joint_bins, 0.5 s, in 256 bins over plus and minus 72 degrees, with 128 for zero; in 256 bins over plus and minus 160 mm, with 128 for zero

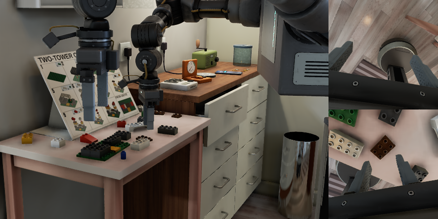R joints 91 31 -111 112 -70 -6 -29, 466 -219 56, 1 1 -100, 30 -95 0, 48. L joints 122 39 -123 106 -72 20 152, 515 320 238, 0 0 -100, 0 -100 0, 110. Torso joints 719. Base. Camera 327 1155 441, 6 -97 -24, -100 -7 1

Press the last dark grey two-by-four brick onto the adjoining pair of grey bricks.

129 152 122 147 129 121 176 110 127 128 128 128 128 128 128 255 129 128 128 128
